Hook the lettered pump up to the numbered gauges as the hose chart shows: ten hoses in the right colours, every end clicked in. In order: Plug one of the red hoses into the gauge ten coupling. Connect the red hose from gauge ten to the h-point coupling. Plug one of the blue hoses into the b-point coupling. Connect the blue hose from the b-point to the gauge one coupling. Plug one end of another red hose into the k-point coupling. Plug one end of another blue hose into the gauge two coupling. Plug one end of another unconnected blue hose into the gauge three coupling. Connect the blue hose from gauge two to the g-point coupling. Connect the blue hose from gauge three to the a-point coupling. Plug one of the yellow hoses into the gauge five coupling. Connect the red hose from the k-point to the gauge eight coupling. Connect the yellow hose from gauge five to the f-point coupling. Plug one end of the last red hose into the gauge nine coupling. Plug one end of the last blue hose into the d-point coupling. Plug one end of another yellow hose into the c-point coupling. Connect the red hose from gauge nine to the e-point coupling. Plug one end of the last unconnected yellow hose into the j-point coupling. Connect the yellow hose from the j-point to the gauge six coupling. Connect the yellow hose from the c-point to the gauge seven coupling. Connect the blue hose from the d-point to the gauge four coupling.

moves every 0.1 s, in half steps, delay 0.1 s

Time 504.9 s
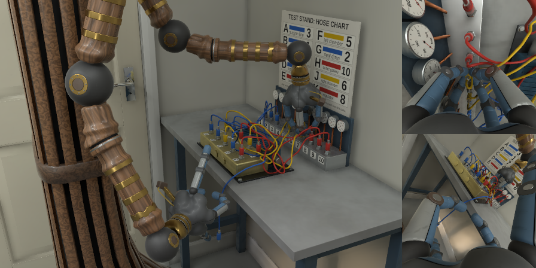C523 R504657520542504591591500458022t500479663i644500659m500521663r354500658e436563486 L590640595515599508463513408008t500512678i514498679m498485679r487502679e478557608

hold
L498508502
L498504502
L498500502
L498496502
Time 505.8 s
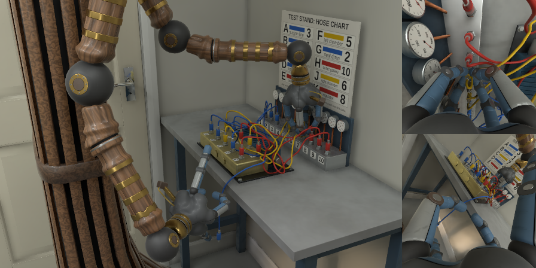C523 R505657520542504591591500458022t500479663i644500659m500521663r354500658e435563486 L590640595515599508463513408008t500512678i514498679m498485679r487502679e477558608

L498498500t500495493i484502487m502517486r515498487
Lt500516500i512502498m502490497r488498498
Lt500518501i522501500m502479500r478497500
L498484500t500524504i524501502m502477502r476497502
L498470502t500517502i522499503m502477503r477499502
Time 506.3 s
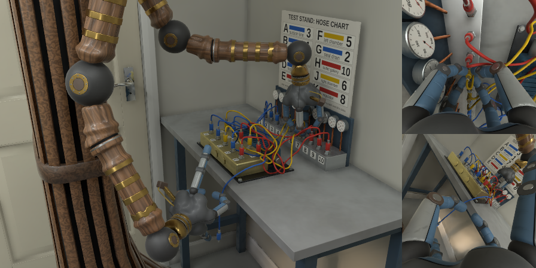C523 R505657520542504591591500458022t500479663i644500659m500521663r354500658e435563486 L590640595515599508463513408024t500524677i520501676m499480676r480501676e477558608

L499450504t500512501i517497502m503482502r482500502
L498436502i513496501m504485501r486501501
L490422499498500502500t500499500i507497501m504490501r490501502
L481410496498504500500t500495500i503498501m503495501r496501502
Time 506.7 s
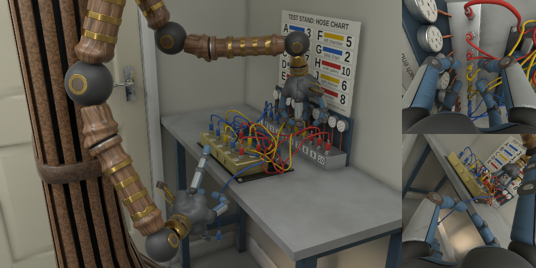C523 R504657520542504591591500458022t500479663i644500659m500521663r354500658e435563486 L589630594516598508463514408063t500542679i541501678m499459678r459499678e475559608

L466408490496514497500i496500501m501503501r506500501
L454414488495522493500t500497500i493501500m499509500r509500500
L448420487492528489500i492501500m499509500r509500500
L448428487492532487500t500499500m499507499r505500499
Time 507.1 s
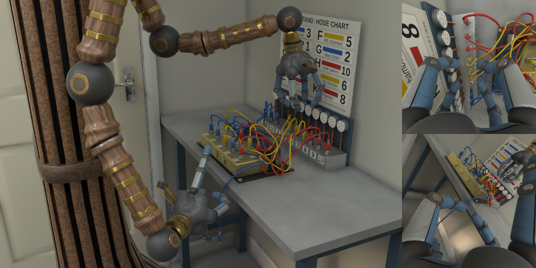C523 R505657520542504591591500458022t500479663i644500659m500521663r354500658e436563486 L583610592521598504455513412059t500537679i541499680m501457679r459500679e467562609

L448434487492532487500
L450434487492532487500
L450434487490532487500
L450434487490532489500
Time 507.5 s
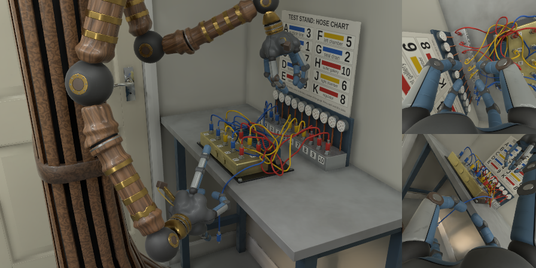C523 R504657520542504591591500458022t500479663i644500659m500521663r354500658e436563486 L573594589532594491436515424052t500536679i536500679m501464679r464500679e455566610

L452438488492532487500
L454442490492532487500
L458450491490532487500
L465456493490532487500
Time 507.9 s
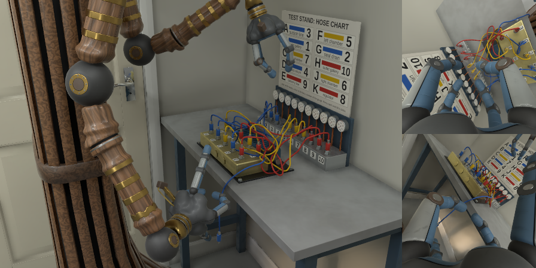C523 R505657520542504591591500458022t500479663i644500659m500521663r354500658e436563486 L563580585538590477421518441052t500536679i536500679m500464679r464500679e446568611

L471462494490534487500
L473468494490534485500
L475472495490532485500
L479474497490532487500
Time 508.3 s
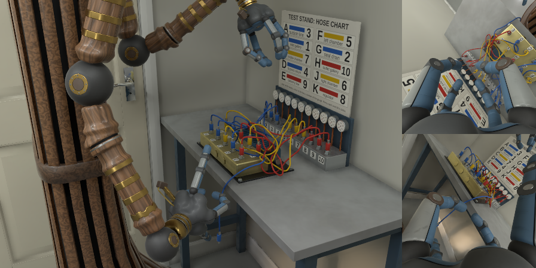C523 R505657520542504591591500458022t500479663i644500659m500521663r354500658e436563486 L557571583539583461411524461052t500536679i536500679m500464679r464500679e441569611

L482478498490532487500
L484480498490532485500
L486480498492532485500
L486480498492532485500
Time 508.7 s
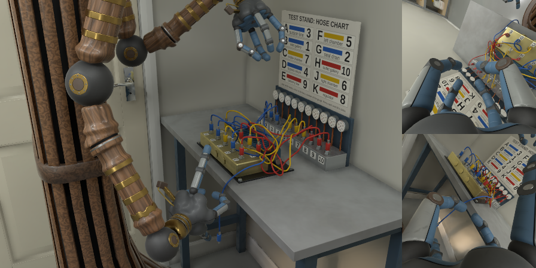C523 R505657520542504591591500458022t500479663i644500659m500521663r354500658e436563486 L553566582537576446407532481052t500536679i536500679m500464679r464500679e440569612

L486482498490532487500
L486482498490532487500
L486480498490532485500
L486480498490532485500
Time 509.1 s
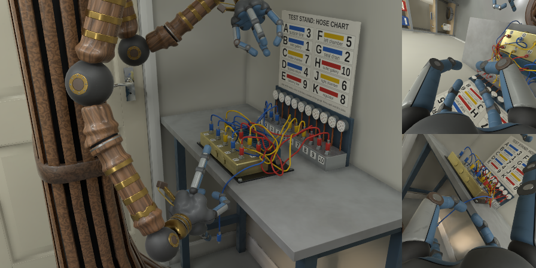C523 R505657520542504591591500458022t500479663i644500659m500521663r354500658e436563486 L550562581530568433409541502052t500536679i536500679m500464679r464500679e442569614

L486482498492532487500
L486482498492530487500
L488482498492528487500
L487484496492526489500
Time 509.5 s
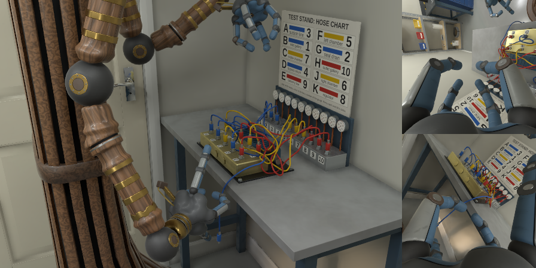C523 R505657520542504591591500458022t500479663i644500659m500521663r354500658e436563486 L547558580519561423417552520052t500536679i536500679m500464679r464500679e446568616

L490488497495520493500
L494492499495512495500
hold
L496498501500502500500
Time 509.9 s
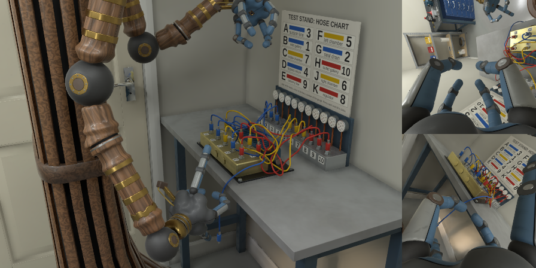C523 R505657520542504591591500458022t500479663i644500659m500521663r354500658e436563486 L545555579511556418424559529052t500536679i536500679m500464679r464500679e449568617

hold
hold
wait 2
R498502500 L498502500
R498508500e501510494 L498508500e498510500
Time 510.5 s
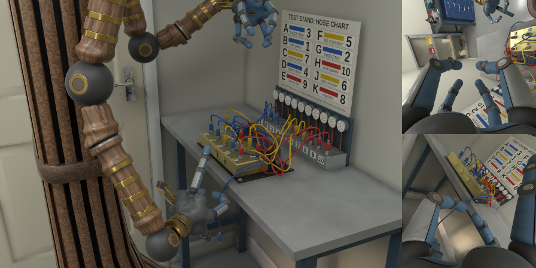C523 R504657520542504591591500458022t500479663i644500659m500521663r354500658e436563486 L545555579510556418425558530052t500536679i536500679m500464679r464500679e450567617

R498518500e499520494 L496518501e500522500
R498528500e498532498 L496528501e500532500
R498536500e502538500 L498536500e500538500
R498546500e510542499 L498546500e496540499
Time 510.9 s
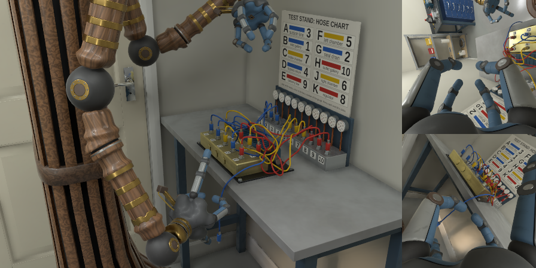C523 R504662520542504591591500458022t500479663i644500659m500521663r354500658e436567485 L545559579511556418425558530052t500536679i536500679m500464679r464500679e450572617

R498548500e514544498 L498548500e494540499
R500542500e506542499 L496540501e498540500
R498540500e502542500 L496540501e498540500
R498536500e498540500 L496538501e500540500
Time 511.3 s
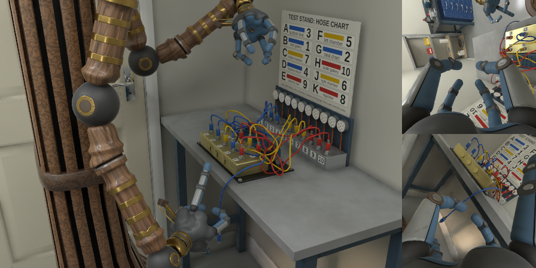C523 R505672520542504591591500458022t500479663i644500659m500521663r354500658e438577485 L545569580510556418425558530052t500536679i536500679m500464679r464500679e449580617

R498536500e500540500 L498536500e500540500
R498536500500500500500e500538500 L498534500e502538500
R498536500e498538500 L498536500e500538500
R498538500e500540500 L498538500e498540500
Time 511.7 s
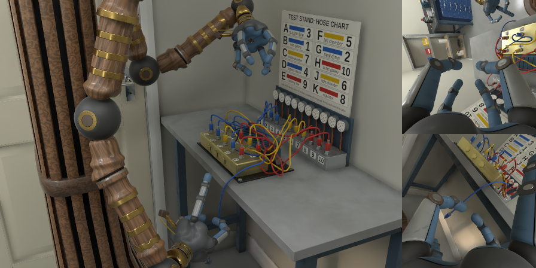C523 R504681520542503591591500458022t500479663i644500659m500521663r354500658e438585485 L545578580511556418425558530052t500536679i536500679m500464679r464500679e449589617

R498538500e500540500 L496538501e500540500
R498538500e500540500 L496538501e500540500
R498538500e498538500 L498536500e500540500
R500538500e500540500 L498538500e500540500
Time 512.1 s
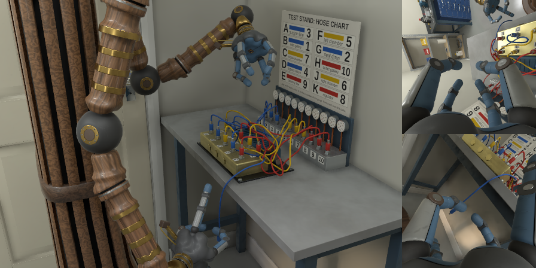C523 R504689520542503591591500458022t500479663i644500659m500521663r354500658e438594485 L545587580510556418425558530052t500536679i536500679m500464679r464500679e449598617

R498538500e500540500 L498538500e500540500
R498538500e500540500 L498538500e500540500
R498536500e498538500 L498536500e500540500
R498536500e498538500 L496536501e500540500
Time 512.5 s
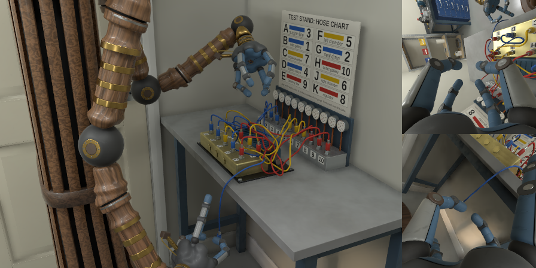C523 R504698520542503591591500458022t500479663i644500659m500521663r354500658e438603485 L545596580511556418425558530052t500536679i536500679m500464679r464500679e449607617

R498540500e502540500 L496538501e498540500
R500538500e500540500 L498538498e500540500
R500536500e496538499 L498536500e502540500
R498532500e490536499 L498532500e504540499
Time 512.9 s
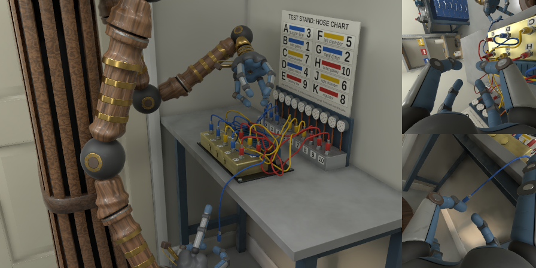C523 R505707520542503591591500458022t500479663i644500659m500521663r354500658e438612485 L545604579511556418425558530052t500536679i536500679m500464679r464500679e449615617

R498524500e484532502 L498522500e504536501
R498512500e490518501 L498512500e504522501
R498504500
hold
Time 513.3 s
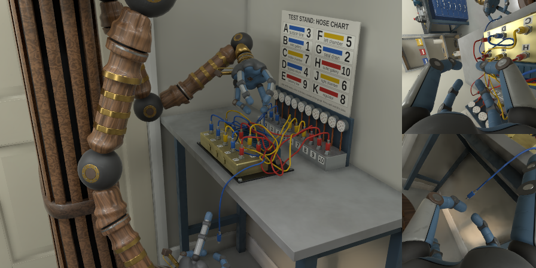C523 R505712520541503591591500458022t500479663i644500659m500521663r354500658e435618485 L545610579511556418425558530052t500536679i536500679m500464679r464500679e450623617

hold
hold
hold
R507504519504500499500
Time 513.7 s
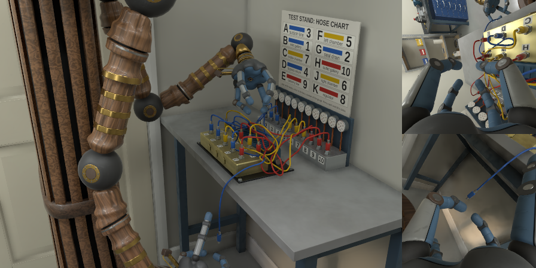C523 R504712520542504591591500458022t500479663i644500659m500521663r354500658e436618485 L545610579510556418425558530052t500536679i536500679m500464679r464500679e450622617

R515508540506500497500
R521508552507500495500
R519508552508500497500
R516506542
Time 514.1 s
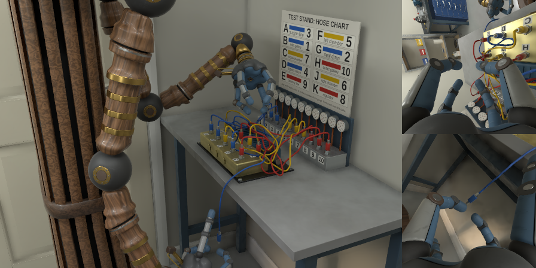C523 R508714529542498591591500458022t500479663i644500659m500521663r354500658e441620488 L545610580510556418425558530052t500536679i536500679m500464679r464500679e450622617

R510502531
R507500525500498500500
R507500519
R506500517
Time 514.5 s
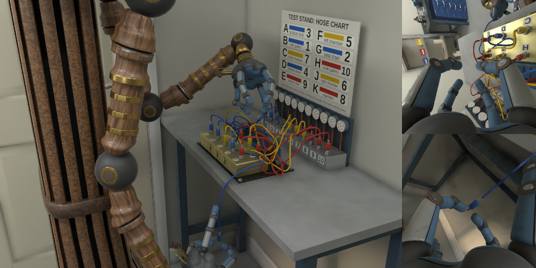C523 R511714536541497591591500459022t500479663i644500659m500521663r354500658e444621490 L545610579511556418425558530052t500536679i536500679m500464679r464500679e450622617

R506498517
hold
hold
hold
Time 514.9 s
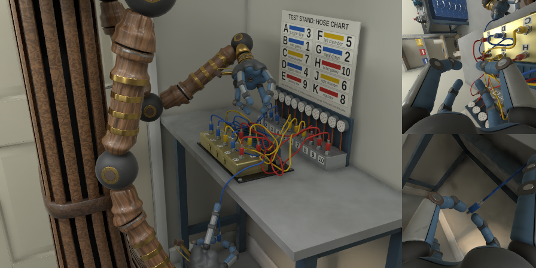C523 R512714539541497591591500459022t500479663i644500659m500521663r354500658e444622491 L545610580510556418425558530052t500536679i536500679m500464679r464500679e450622617

R498500500
Rt500503500i502500498m500497500
Rt500505500m500495500
Rt500505500m500495500
Rt500505500m500495500
Rt500505500m500495500
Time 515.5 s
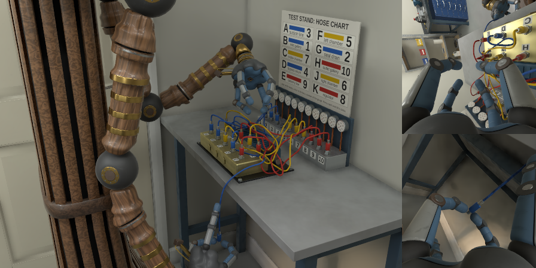C523 R512714539541497591591500459014t500484663i643500660m500517663r354500658e445622491 L545610580510556418425558530052t500536679i536500679m500464679r464500679e450622617

Rt500505500m500495500
Rt500505500m500494500
Rt500501499m500499499
Rt500506495i501500499m500490492r502500502
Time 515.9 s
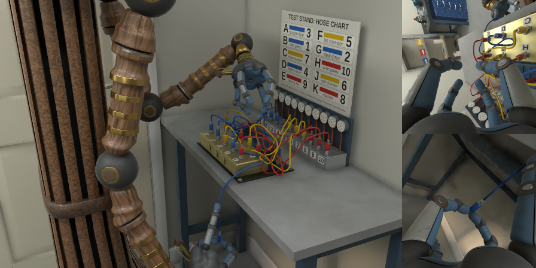C523 R512714539541497591591500459004t500489664i643500660m500512664r354500658e445622491 L545610579510556418425558530052t500536679i536500679m500464679r464500679e450622617

Rt500511489i497500502m500482483r505500505
Rt500515486i494500505m500476478r509500508
Rt500512490i491500507m500481484r509500507
Rt500508495i492500506m500488491r508500506
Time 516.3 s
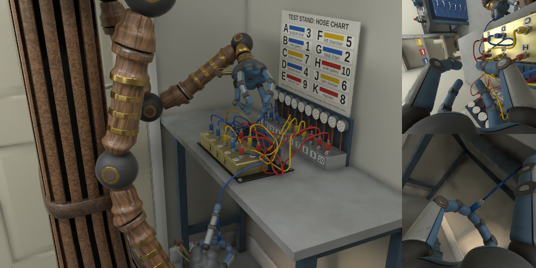C523 R512714539541497591591500459000t500491661i638500665m500509661r359500662e445622491 L545610579510556418425558530052t500536679i536500679m500464679r464500679e450622617

Rt500507495i494500504m500489492r508500506
Rr508500505
Rt500507494m500488491r508500505
R494494489
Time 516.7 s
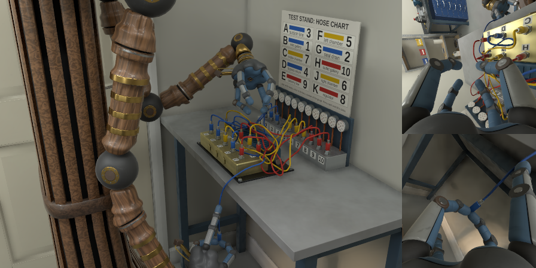C523 R512714539541497591591500459000t500491662i628500672m500509662r369500669e445622491 L545610579510556418425558530052t500536679i536500679m500464679r464500679e450622617

R488488473r506500504
R484486468i503500498r506500503
R484484470
R489490479
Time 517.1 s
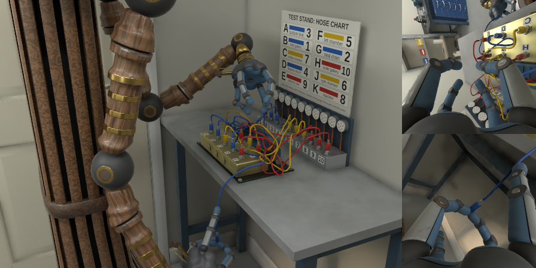C523 R510712534541497591591500459000t500491662i625500673m500509662r376500674e441621490 L545610579510556418425558530052t500536679i536500679m500464679r464500679e450622617

Rr503500501
R500498500t500508494m500487490r504500502
Rr504500502
Rr504500501
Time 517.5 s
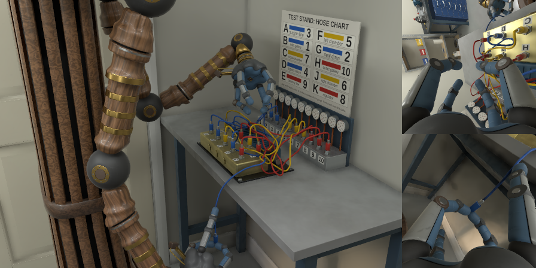C523 R509711531541497591591500459000t500491662i626500673m500509662r381500676e440620489 L545610579510556418425558530052t500536679i536500679m500464679r464500679e450622617

R498496500 L496494501
R498488500e502490498 L496486501e498490500
R498478500e506478497 L498478500e498476500
R498468500e506468497 L498468500e498466500
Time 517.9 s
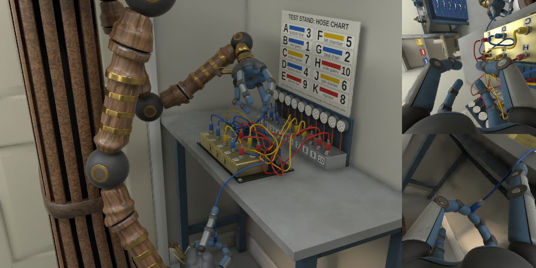C523 R509710531541497591591500459000t500491662i626500673m500509662r385500677e439619489 L545608580511556418425558530052t500536679i536500679m500464679r464500679e450622617

R500460500e500462500 L498460500e500462500
R500452500e492458501 L498450500e504458499
R498446500e486454500 L498446498e506458501
R498452500e494456499 L498452498e502458502
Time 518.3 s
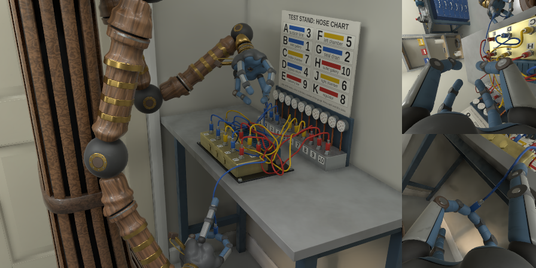C523 R509701531541497591591500459000t500491662i625500673m500510662r385500677e439611489 L545600580511556418425558530052t500536679i536500679m500464679r464500679e450613617

R498456500e500458500 L498456500e500458500
R498456500e502460502 L498458500e500458500
R498456498e500458500 L498458500e500458500
R498456500e502460500 L496456501e500460500
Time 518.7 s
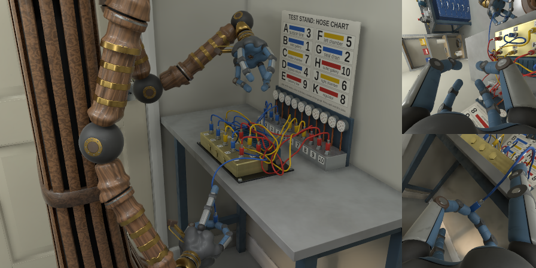C523 R509691531541497591591500459000t500491662i626500673m500510662r385500677e437601489 L545589579511556418425558530052t500536679i536500679m500464679r464500679e451604617

R498460500e504460499 L496458501e498460500
R498460500e504460499 L498460500e498460500
R500456500e502460500 L498458500e500458500
R498456500e500458500 L498456500e500458500
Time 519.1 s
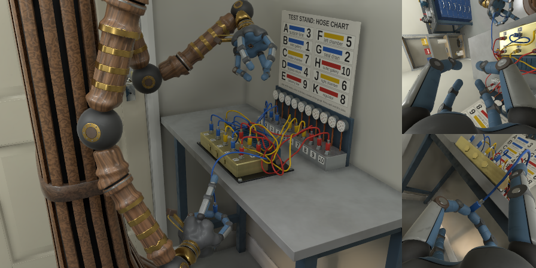C523 R509682531541497591591500459000t500491662i626500673m500510662r385500677e438591489 L545580580511556418425558530052t500536679i536500679m500464679r464500679e451594617

R498458500e502460500 L498456500e500458500
R498460500e504460499 L498458500e500460500
R498458500e502460500 L498458500e500460500
R498456500e500460500 L498458500e500460500
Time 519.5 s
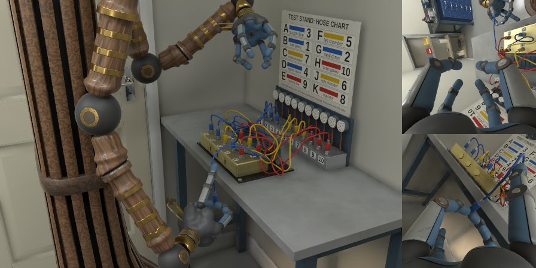C523 R509672531541497591591500459000t500491662i626500673m500510662r385500677e438582489 L545571580511556418425558530052t500536679i536500679m500464679r464500679e451585617

R498458500e502460500 L496458499e498460500
R498460500e504460499 L496460499e498460500
R498458498e504460499 L498458500e500460500
R498462498e506462501 L498460500e498460498
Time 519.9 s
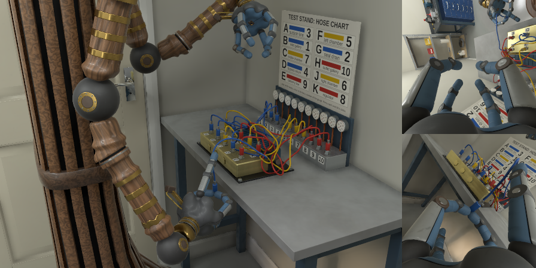C523 R509663531541497591591500459000t500491662i626500673m500510662r385500677e438573489 L545562579510556418425558530052t500536679i536500679m500464679r464500679e450576617

R498470500e516464500 L498470500e494462497
R498480502e516476498 L498480500e494472499
R500490500
R500496500
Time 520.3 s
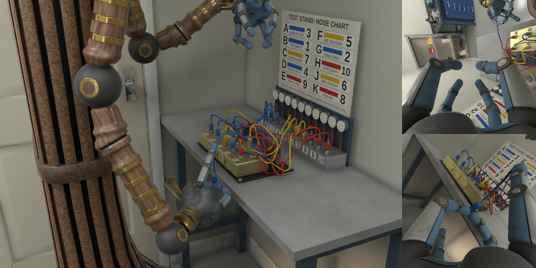C523 R509656531541497591591500459000t500491662i626500673m500510662r385500677e440565489 L545555579511556418425559530052t500536679i536500679m500464679r464500679e450567617

hold
L496496501
hold
L496500501
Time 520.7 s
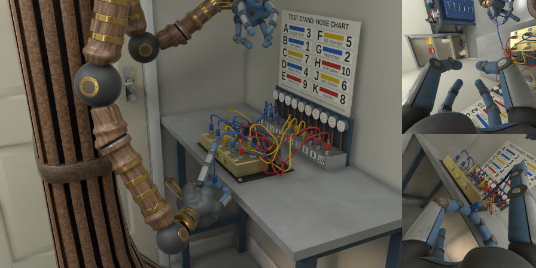C523 R509656531541497591591500459000t500491662i626500673m500510662r385500677e440565489 L545555579510556418425558530052t500536679i536500679m500464679r464500679e450568617

R500480500496498501500 L489516495
R504456499488492502500 L479534491
R504438497484490500500t500509493m500486489r499500500e418464477 L468548488
R504428499482490500500t500511491m500483486e421460468 L466554488
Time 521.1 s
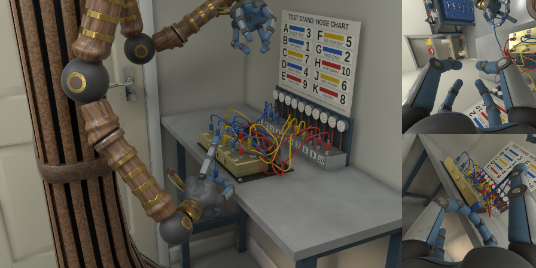C523 R510650531537503593593499463000t500491662i626500673m500510662r385500677e432562488 L542560578510556418425558530052t500536679i536500679m500464679r464500679e446568616

R506422499482488502500t500513489m500479482e428458457 L468556486
R510414499480486503500t500515487m500477479e437458452 L476550483
R512406500478486503500t500517484m500473474 L485542482
R518408502476484501500 L494530485
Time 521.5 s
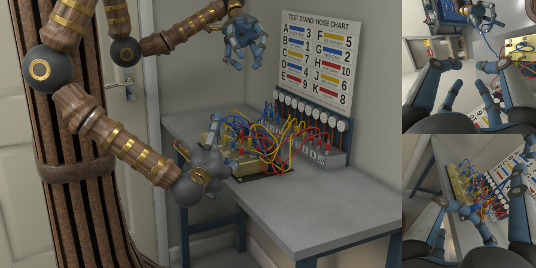C523 R512633531527519594596496473000t500491662i626500673m500510662r384500677e416553479 L536572575510556418425559530052t500536679i536500679m500464679r464500679e435570613

R525414503474482501500 L498518488
R535430505472482504500 L499510490
R543448508472482504500 L497506492
R554466511472482502500 L497504494
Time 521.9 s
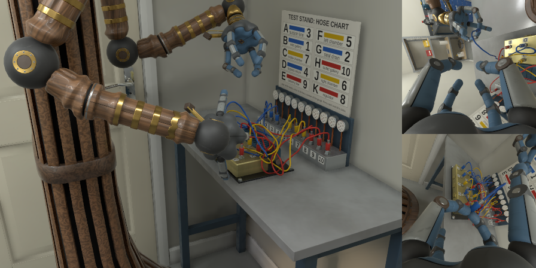C523 R518617532513541590599495488000t500491662i626500673m500509662r384500677e411547470 L536576572510556418425558530052t500536679i536500679m500464679r464500679e432570612

R560478514472480502500t500516485m500475476r501500501 L499504494
R565488516472480504500 L499506494
R567494517470482504500t500517484m500473474r501500500 L499506494
R561490520472484504500t500516486m500476477r501500500 L497504494
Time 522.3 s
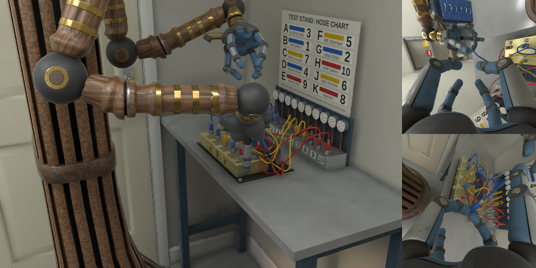C523 R531614534499560580600497504000t500491662i626500673m500509662r385500677e427555465 L537578571510556418425558530052t500536679i536500679m500464679r464500679e432570611

R550486524476486503500t500517484m500473474 L497504496
R526480525484490500500r499500500 L497504496
R504474528t500516485m500475476 L497504494
R494480519t500515487m500477479r501500500 L495504493
